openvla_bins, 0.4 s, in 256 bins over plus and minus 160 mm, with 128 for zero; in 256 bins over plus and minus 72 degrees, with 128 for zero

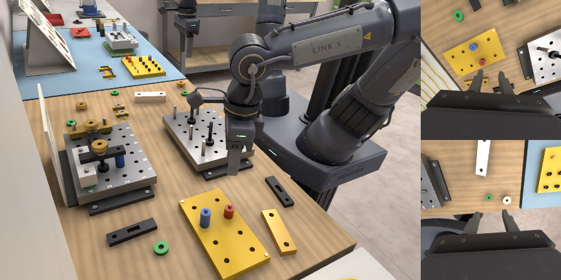R -91 -324 1089, -8 82 57, -47 -54 70, 50. L 46 47 622, -8 81 58, 2 -58 82, 35. Base. Camera 540, 8 -82 -57

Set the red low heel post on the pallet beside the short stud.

128 128 128 128 128 128 116 129 172 135 128 128 128 80 128 128 128
